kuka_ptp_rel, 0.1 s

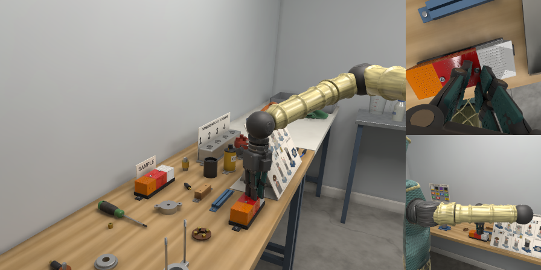R joints 85 64 77 125 78 77 94, 575 -279 936, 0 0 -100, -53 -85 0, 17. Torso joints 771. Camera 284 647 1435, 45 -84 -31, -88 -48 3

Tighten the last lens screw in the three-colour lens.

PTP_REL {A1 -0.65, A2 0.21, A3 0.49, A4 -0.08, A5 -0.14, A6 0.23, A7 -10.92}
SET_torso({t1 2.2})
